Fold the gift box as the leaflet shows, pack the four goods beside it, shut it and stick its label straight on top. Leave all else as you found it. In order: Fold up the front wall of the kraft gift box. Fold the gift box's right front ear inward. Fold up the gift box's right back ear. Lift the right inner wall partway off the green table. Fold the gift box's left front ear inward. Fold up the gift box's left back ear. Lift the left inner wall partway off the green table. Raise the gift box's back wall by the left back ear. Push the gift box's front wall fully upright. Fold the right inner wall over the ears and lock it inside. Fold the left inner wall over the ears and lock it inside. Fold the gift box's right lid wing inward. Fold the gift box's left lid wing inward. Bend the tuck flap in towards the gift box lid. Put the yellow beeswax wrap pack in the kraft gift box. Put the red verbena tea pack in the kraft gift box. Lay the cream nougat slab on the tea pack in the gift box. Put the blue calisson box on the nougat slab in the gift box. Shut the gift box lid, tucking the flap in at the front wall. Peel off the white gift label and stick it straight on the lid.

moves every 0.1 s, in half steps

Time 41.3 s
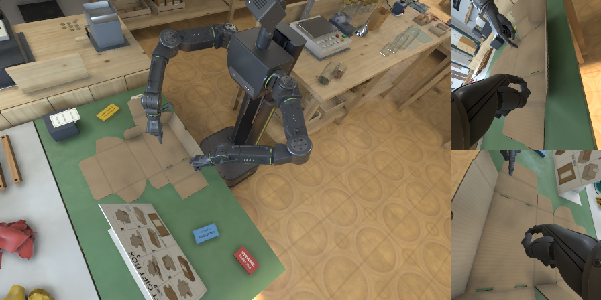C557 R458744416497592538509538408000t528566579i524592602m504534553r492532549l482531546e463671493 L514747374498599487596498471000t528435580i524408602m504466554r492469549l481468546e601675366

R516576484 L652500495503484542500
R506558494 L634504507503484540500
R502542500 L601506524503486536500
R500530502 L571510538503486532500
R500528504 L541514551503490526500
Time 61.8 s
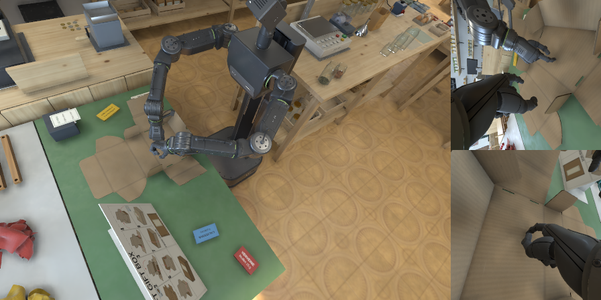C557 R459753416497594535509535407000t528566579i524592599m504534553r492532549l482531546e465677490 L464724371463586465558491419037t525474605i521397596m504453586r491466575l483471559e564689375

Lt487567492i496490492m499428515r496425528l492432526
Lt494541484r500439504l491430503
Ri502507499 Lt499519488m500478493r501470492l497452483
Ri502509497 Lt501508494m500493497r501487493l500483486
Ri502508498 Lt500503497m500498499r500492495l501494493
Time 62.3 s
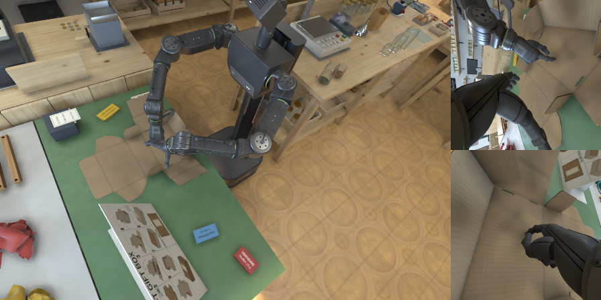C557 R459753416497594534509534407000t528566579i524592601m504534553r492532549l482531546e465677491 L464724371463586465558491419081t517531590i518390590m503390592r490393590l474397572e564689375

Ri502507498
hold
Lt497498501i500503502m500504502r500502502l501501502
R502524508 Lt497492506i500508507m500509507r500508507l502506507
R502524510 Lt497488509i500511509m500512509r500511509l502509510
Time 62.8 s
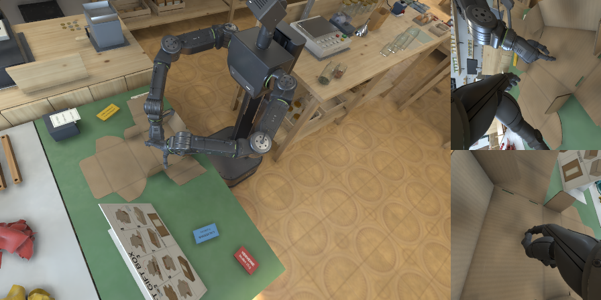C557 R459753416497594534509534406000t528566579i524592603m504534553r492532549l482531546e464677491 L464724371463586465558491419081t514529591i518393592m503393593r489392590l475397572e564689375

Li500511508m500511508r500512509l502509509
R502524510i501506497 L500504498i500513508m500512507r500512508l501510509
Ri501506497 L496520496t500497502i500513507m500512506r500513506l500510508
L494538494t500496502i500512506m500512504r500513504l500509506
L492552494t500495503i500512503m500511502r500512502l500510506
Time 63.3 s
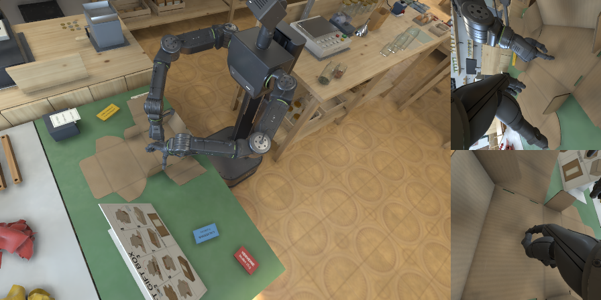C557 R458753417497594534509534406000t528566579i524594601m504534553r492532549l482531546e464677492 L464726371463586465558491419081t513518600i518411604m503411605r489411602l476412586e564690375

L490558492t500493503i500510501m500511500r500511500l500510505
L490560492t500493503i500511500m500512500r500512500l500511504
Ri501504498 L488558492t500490503i500511500m500512500r500511500l500511503
L488556490t500490502i500512500m500512500r500512500l500511501
Ri501503498 L486552486t500491501i500512500m500512500r500512500l500511500
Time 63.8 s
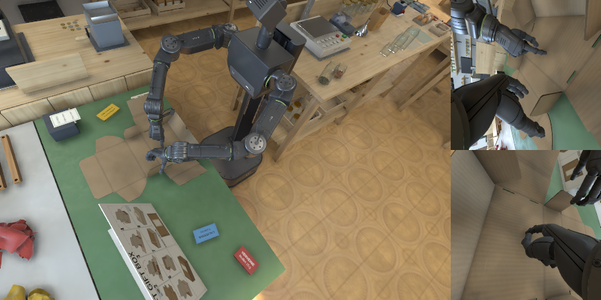C557 R458753417497594534509534406000t528566579i524594601m504534553r492532549l482531546e464677492 L461738370463586465558492419061t513504604i518431605m504430605r490431602l477431592e561695378

L484548484t500490500i500511500m500511500r500510500l500504500
Ri501502499 L484544484t500488500i500505500m500505500r500505500l500504500
Ri501503499 L488532488t500488500i500504500m500503500r500503500
Lt500488500m500501500
Ri501502499 Lt500499500
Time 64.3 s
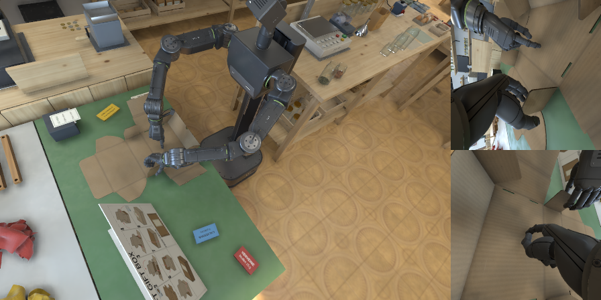C557 R458753417497594534509534406000t528566579i525594601m504534553r492532549l482531546e464677492 L459745367463586465558491419036t513488605i518439605m504439605r490439602l476437592e557698382

Lt500491499i500506499m500504499
Lt500498500i500500499m500501500
Ri500502500 Lt500494500i500499500
Ri500501501 Lt500494499i500501500m500501500
Lt501485497i500507499m500503499
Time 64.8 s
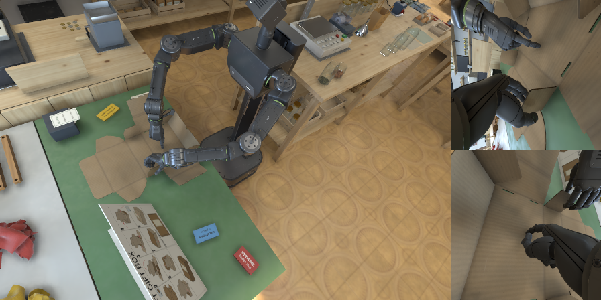C557 R459753417497594534509534406000t528566579i524594601m504534553r492532549l482531546e464677492 L459745367463586465558491419030t513483604i518440605m504440605r490439602l476437592e557698382

Lt500499500i500499500m500499500
Ri501500501
L500500500
hold
Ri501502499
Ri501500500
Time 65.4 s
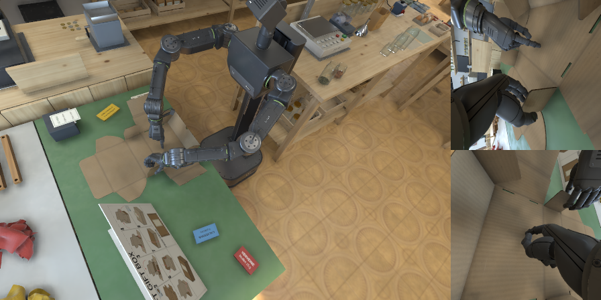C557 R458753417497594534509534406000t528566579i524594602m504534553r492532549l482531546e464677492 L459745368463586465558491419029t513482604i518440605m504439605r490439602l476437592e557698382

hold
Ri500501500
R502524508i501500500 Lt500496500i500504500m500504500r500505500l500505500
R502524510i500500499
R500524510i500499500 L504498506498500502500t500496500i500504500m500504500r500505500l500505500
Ri500500499 L510490518496500504500t500496500i500504500m500504500r500505500l501505500
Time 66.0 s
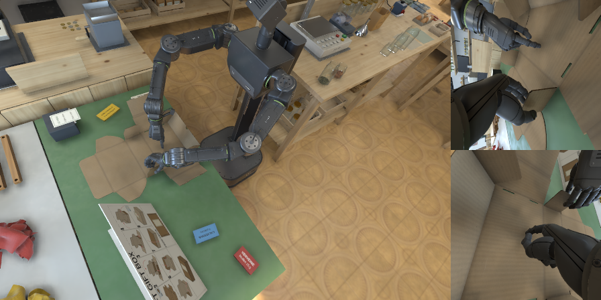C557 R458753417497594534509534406000t528566579i525594601m504534553r492532549l482531546e464677492 L460744368463586464558491419022t513478604i518443605m504443605r490444602l476442592e558698381

L523486528494500508500i500504500m500504500r500505500l501505500
Ri500499500 L531484533492500512500t500497500i500504500m500504500r500505500l500506500e561500469
Ri499497501 L539488535488502516500t500497500i500504500m500504500r500505500l500505500
Ri499498501 L543492535486502520500t500496500i500504500m500504500r500505500l500505500
L547500535484504522500t500496500i500504500m500504500r500505500l500506500
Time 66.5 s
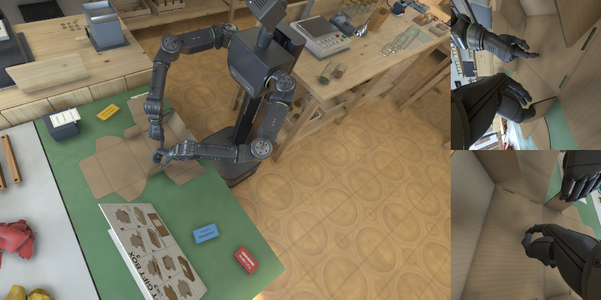C557 R458753417497594534509534406000t528566579i525594601m504534553r492532549l482531546e464677492 L466741374455579458559491420011t513473604i518449605m504450605r490452602l477450592e569698376

Ri500498501 L547508535485504524500t500496500i500504500m500504500r500506500l500505500
Ri500497501 L547514533483504526500t500496500i500505500m500504500r500506500l500506500
L545520533481504526500t500496500i500505500m500504500
L539522529483504526500t500496500i500505500m500505500
Ri499494503 L533522525484504522500t500496500i500504500m500505500
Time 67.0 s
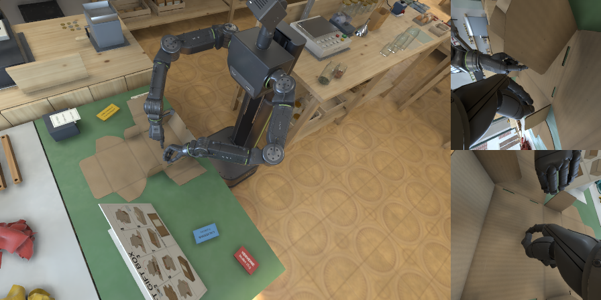C557 R458753417497594534509534406000t528566579i525594600m504534553r492532549l482531546e464677492 L474744380441564451558491419000t513468604i518456606m504456605r490458602l477456592e584703374

Ri499493503 L522518520488504516500t500496500i500503500
L512510512492502510500t500497499i500503499m500501500
Ri499496502 Lt501486494i499509496m500503498
Ri499495502 Lt503474487i498515493m500507496
Lt502481492i499511496m500505498
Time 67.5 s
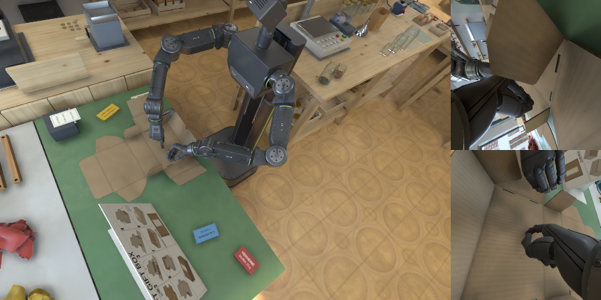C557 R458753417497594534509534406000t528566579i524594601m504534553r492532549l482531546e464677492 L476745382437558449558491419000t512461603i518458605m503459604r490458602l477457592e588706374

Ri499495503 Lt502493498i499506498m500502500
Lt501501500i499502499m501500500
Ri499494503 L494500496502500496500t500503500i498500500m500498500r500498500l500498500
Ri499495502 L486496488508498492500t501509501i501491502m500492501r500493500l498492501
R500524510i499496502 L474488479512498484500t500516501i502483502m499481503r500482501l500484500
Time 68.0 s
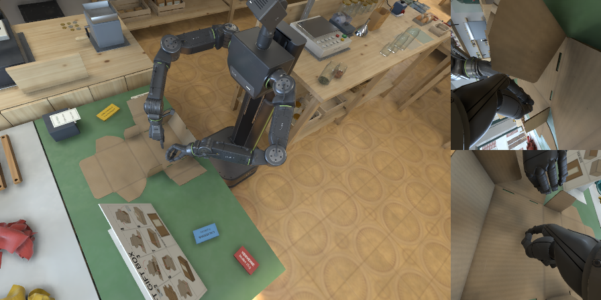C557 R458753417497594534509534406000t528566579i524594602m504534553r492532549l482531546e464677492 L476745381439561449558491419000t512467604i519456606m503455605r490455602l476452592e587705374

L459480469517496476500t501518501i501484500m500486500r500486500
L451474463521496470500i500485500m501489499r500492499
Ri499494502 L445470459525496465500i499491498m501495499r500494499l501493499
Ri499493502 L445470457525496465500m500496500
Ri499494502 L447476459523498467500t501500500i499499499m500498500l500497500
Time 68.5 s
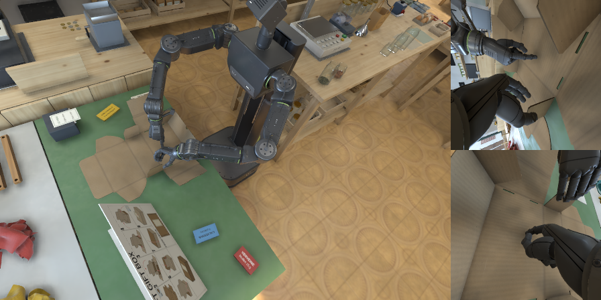C557 R458753417497594534509534406000t528566579i524594602m504534553r492532549l482531546e464677492 L468741374453577457559491419030t512482604i519439606m503440606r489440602l477438592e573698374

Ri499493502 L453488465519498474500i499500499
Ri500495501 L461504473514498482500
L470520479510498490500
Ri499494501 L476530483
Ri499492502 L482530486502500498500
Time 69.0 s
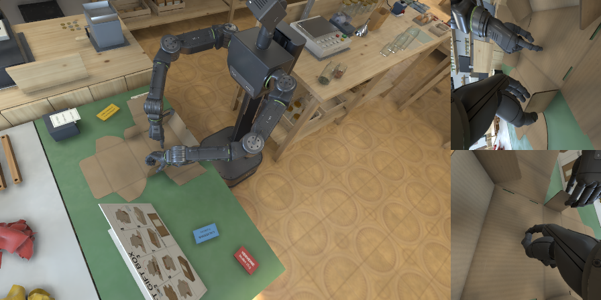C557 R458753417497594534509534406000t528566579i525594601m504534553r492532549l482531546e464677492 L460743368463586465558492419030t513482604i518439605m503439605r489439602l477437592e560696379

Ri499493502 L490522490
Ri499492502
hold
Ri499492503
hold
Ri499491504
hold
Lt500498500i500502500m500503500r500503500l500503500
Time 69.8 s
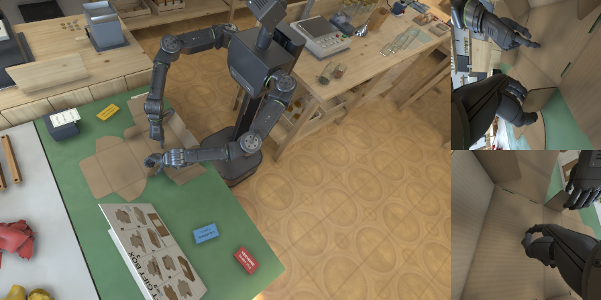C557 R458753416497594534509534406000t528566579i524594601m504534553r492532549l482531546e464677492 L459745367464586465558492419030t513482604i518439605m503439605r489439602l477437592e558697381

Lt500495500i500504500m500505500r500505500l500505500
Ri499490504 Li500504500m500505500
Lt500496500i500504500m500505500r500505500l500505500
Lt500496500i500504500m500505500r500505500l500505500
Ri498490504 Li500504500m500505500r500505500l500506500
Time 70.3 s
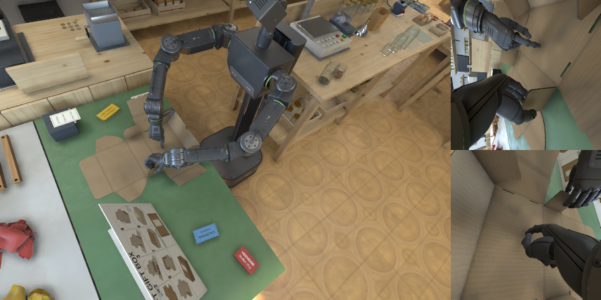C557 R458753416497594534509534406000t528566579i524593601m504534553r492532549l482531546e464677492 L459745367464586465558492419017t513476604i518445605m503447605r489446602l476445592e558697381

Ri498489504 Lt499497500i500505500m500505500r500505500l501506500
Lt499496500i500505500m500505500r500505500l501506500
Li500505500m500505500r500505500l500506500
Lt500496500i500505500m500506500r500505500l500506500
Ri499489504 Lt500496500i500505500m500506500r500505500l500505500
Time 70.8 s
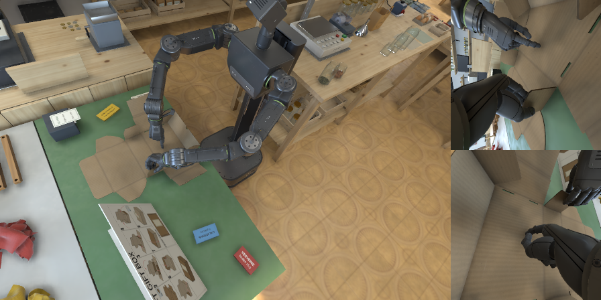C557 R459753416497594534509534406000t528566579i524593602m504534553r492532549l482531546e464677492 L459745367464586465558492419005t512471604i518452605m503455606r489454602l477454592e558697381

Lt500496500i500505500r500505500
Lt500496500i500505500
Ri499488504 Lt501494498i500503499m500503499r500506500l500504500
Ri498487504 Lt502481492i499509496m500506497
Lt504470484i499515492m501509495
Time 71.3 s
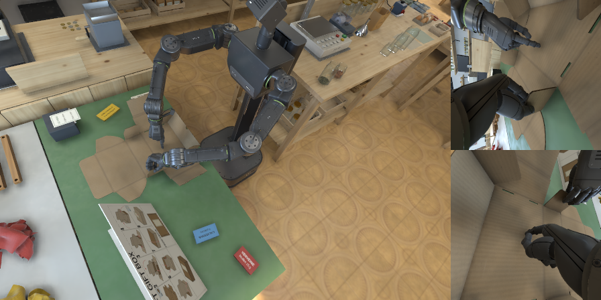C557 R458753416497594534509534406000t528566579i524593603m504534553r492532549l482531546e464677492 L459745367464586465558491419000t513468604i518456605m503458606r489460603l476459592e558697381

Ri498486503 L500500502t504468482i498516491m501510494r501506497
L506492514498500502500t504468482i499517491m501511494r502507497l500501500e518492488
L515486526494500506500
Ri499490502 L527482535492500510500
L537484539490500514500t504467481i498515492
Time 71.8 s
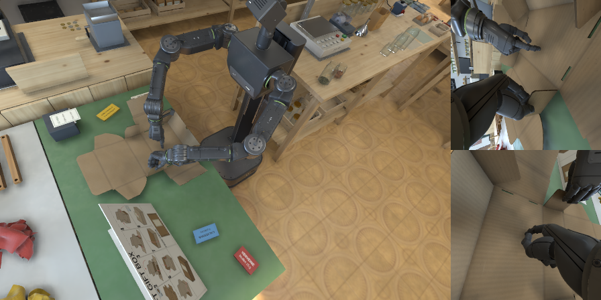C557 R459753416497594533509534406000t528566579i524591602m504534553r492532549l482531546e464677492 L461743370461584462558491419000t513468604i518458604m505459605r489461603l476460592e562696378

L545488541488502518500
Ri497491502 L547492541486502520500
Ri496492502 L549500541485502524500
L549506541483504524500
Ri495496502 L549516539483504526500
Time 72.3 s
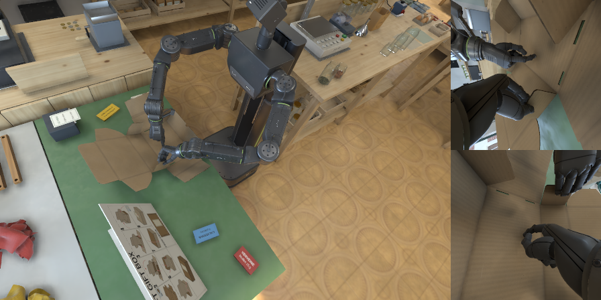C557 R459753416498594534510534407000t528566579i527586603m504534553r492532549l482531546e464677492 L470741376448572454559491420000t512468604i517458604m505459605r490461603l476460592e576698373

L547524539483504526500
Ri494497502 L539530533484504522500
Ri494497502 L533532527486504518500
Ri494497502 L520528518t508466481i499514493m499508495r501506497
Ri494498502
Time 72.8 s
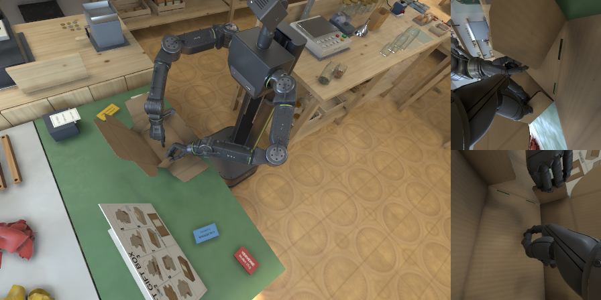C557 R459753417497594534510534407000t528566579i526588603m504534553r492532549l482531546e464678491 L476743382437558449558491419000t510469604i517458604m505459605r489461603l476460592e587703373

Ri493499501
Ri493500501
Lt510466480m500508496
Ri492502500
R492520508i492504499
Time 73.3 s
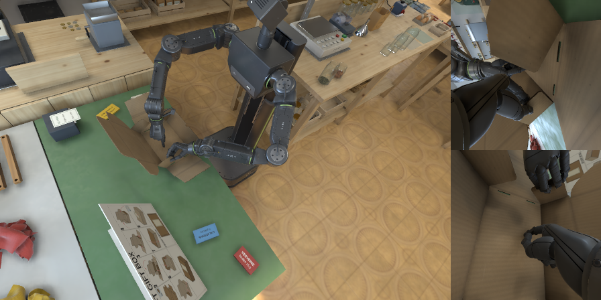C557 R459753417497594534510534407000t528566579i525588604m504534553r492532549l482531546e464678492 L477743382436557448558491419000t510469604i517458604m507459605r488461602l476460592e588704373

R494498508i492505498 Lm498510495
R496472508508504506500i492503498
R512444514496508508500e485440528 Le498504502
R537420523482512510500i500501499 Lt507467481i499515492m500509495r502505498
R565428539468516511500i504501500
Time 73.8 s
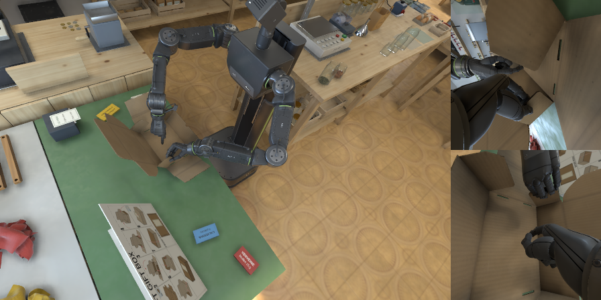C557 R461745419494595531505532405000t528566579i518592602m504534553r492532549l482531546e462671495 L476743382436558449558491419000t509469604i517458604m505459605r488461603l476460592e588704373

R585448548462516511500i505501500
R601472556458516509500i505500500
R611484560456516509500
R617494562456516507500
R621496561454516507500
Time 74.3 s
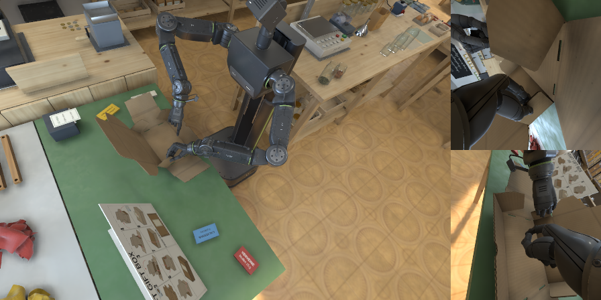C557 R481740430488599506493505400000t528566579i524593602m504534553r492532549l482531546e458663511 L476743382436558449558492419000t510469604i518459604m507460605r489462603l476460592e588704373

R619498559454518509500
R615498558452518509500
R607504554452518509500e502606516
R595514546454518509500e510610500
R565538531466514507500e516600494
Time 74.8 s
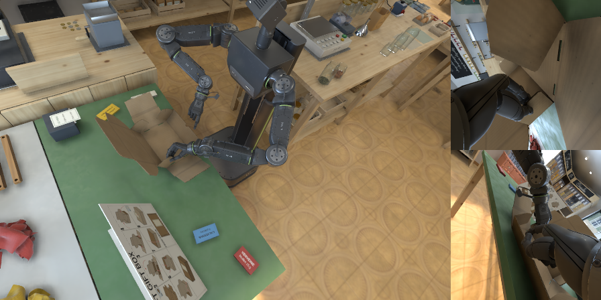C557 R501741440481596478482474405000t528566579i524593602m504534553r492532549l482531546e457681517 L476743382436558449558491419000t510469604i518459604m507460605r489462603l476460592e588704373

R530562511e516582496
R494560488492504500500e510548500
R467542471500502496500e502510500
R457510465506500490500
R457484465512500486500 L502516500
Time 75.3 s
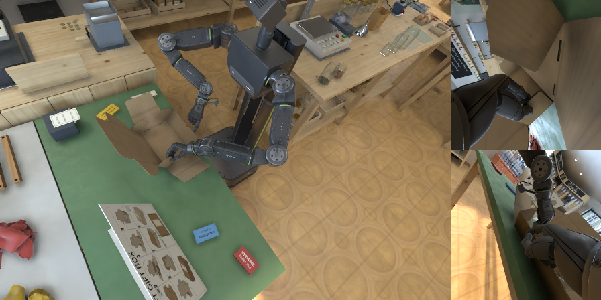C557 R499749437482595474479471407000t528566579i524593602m504534553r492532549l482531546e458690517 L476743382436558449558491419000t510469604i518459604m506460605r489462603l476460592e588704373

R459470467516500482500 L508520508502496498500t508466481r502505497
R459466467520500478500 L516522514502492498500
R459468465518500478500 L522526522502490498500
R461472467516500482500 L524526521500490498500
R471480475510500488500e498456490 L522526522498492500500
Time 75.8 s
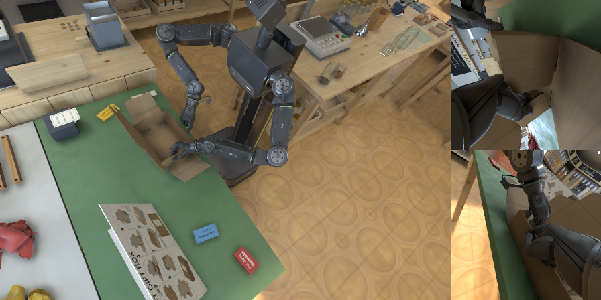C557 R492744430494599486477485404000t528566579i524591602m504534553r492532549l482531546e456679516 L479746385439557446562491422000t510469604i519459604m507460605r489461602l476460592e591708375

L520524518496494504500
L518522516494496508500
L514518512492498510500
Ri500503499
Ri500503498 L508512506
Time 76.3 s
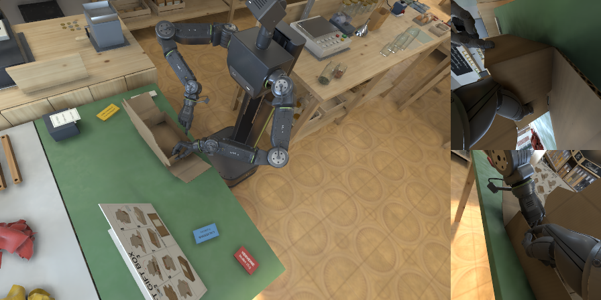C557 R491743429496599487476487404000t528566579i525590603m504534553r492532549l482531546e456675515 L481748387437552442563491423000t510469604i519459604m507460605r489461602l476460592e594713378

Ri499504498
L506510504498500502500
R500500500i499503499
L506510502
Ri499504499
hold
Ri498505498
Ri498506498 L506512504496498506500
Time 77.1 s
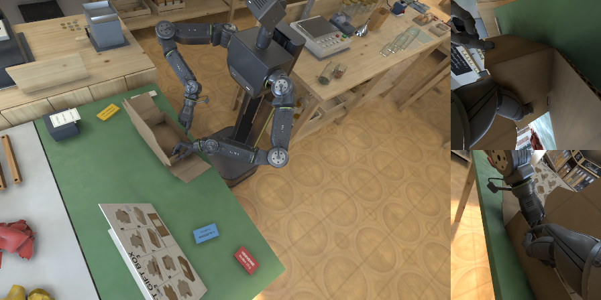C557 R491743429496599487477486404000t528566579i525590603m504534553r492532549l482531546e456675515 L481748387438553442564491423000t510469604i519459604m507460605r489461602l476460592e594713378

L508514504494498508500
L508516506492496508500
Ri498507498 L510518506492496510500
R500500500500502500500
Ri498507497 Le512520512
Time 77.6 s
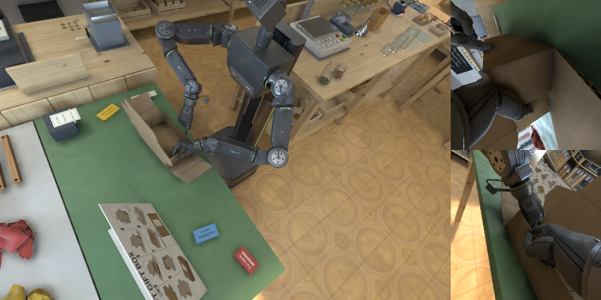C557 R491743429496599487477486404000t528566579i524591603m504534553r492532549l482531546e456675515 L481748387438551440566491425000t511469604i519458604m507460605r489462602l476460592e595715379

Ri498504498
R498500498
Ri498507497
hold
hold
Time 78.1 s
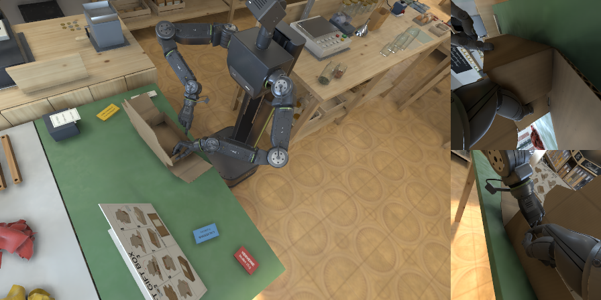C557 R491743429497599487476486404000t528566579i524592602m504534553r492532549l482531546e456675515 L482748387439551440566491425000t511469604i519458604m507460605r489462602l476460592e595715379

R512498522500500500500i498507496
R525496547500498500500
R534492583502492500500
R530488609506486500500i501498501e494482586
R505488624508480500500i502496502e499468618
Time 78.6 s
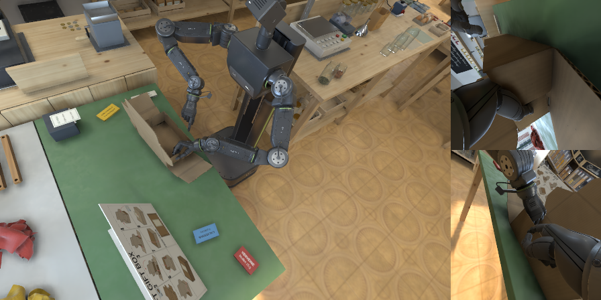C557 R494742440497599487480487403000t528566579i523598599m504534553r492532549l482531546e456675523 L482748388439551440566492425000t511469604i519458604m507460605r489462602l476460592e595715379

R475488625510476500500i502495503e509452642
R442490617510476500500i501496502e523458658
R418494608508476500500e537468659
R404496598508478498500e547482653
R394496590506478498500e553492633
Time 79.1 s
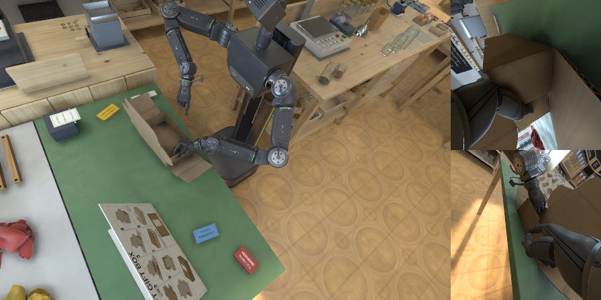C557 R484741463498600493495493400000t528566579i525592602m504534553r492532549l482531546e460669552 L482748388438551440566491425000t511469604i519458604m507460605r489462602l476460592e595715379

R388496586506480500500e554504615
R386496584506480500500e554518601
R386496584506480500500e548522579
R388496584506478500500
R386494580504478500500
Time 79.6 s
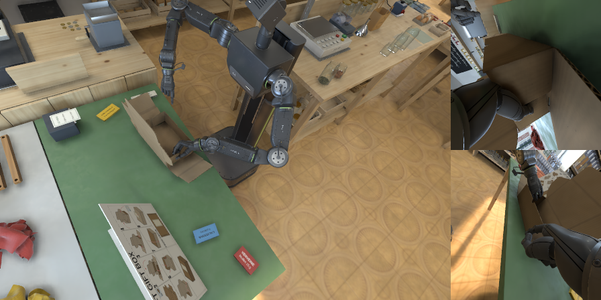C557 R464741478499600498507498400000t528566579i525592602m504534553r492532549l482531546e470671572 L482748388438551440566491425000t511469604i519458604m507460605r489462602l476460592e595715379

R384496575504478500500
R377496561506478500500
R373496545506478500500
R370496521506480502500
R374496499504482502500
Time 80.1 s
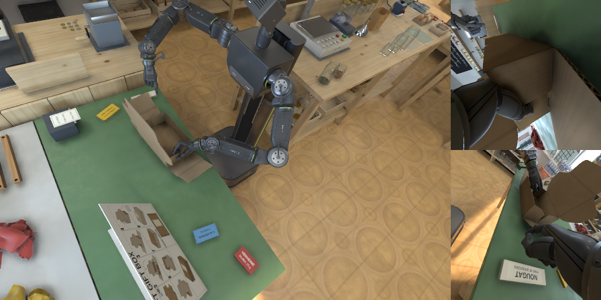C557 R437740492500600501522501403000t528566579i525592602m504534553r492532549l482531546e469672570 L482748388438551440566491425000t511469604i519458604m507460605r489462602l476460592e595715379

R392498486504486502500e454498417
R414498482504490502500e460498423
R446498485
hold
hold
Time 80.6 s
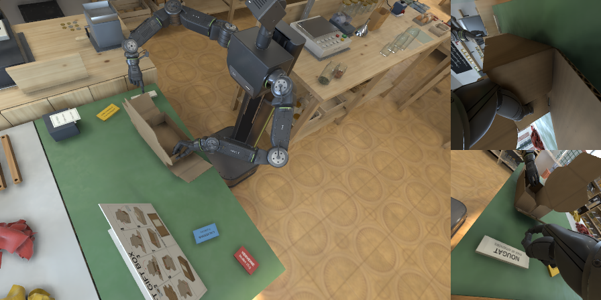C557 R421740490500600503529503404000t528566579i525592602m504534553r492532549l482531546e462672558 L482748388438551440566491425000t511469604i519458604m507460605r489462602l476460592e595715379

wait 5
R504498498
hold
hold
R504498498
hold
hold
hold
Rt500493509i499503499m500499505r500500501
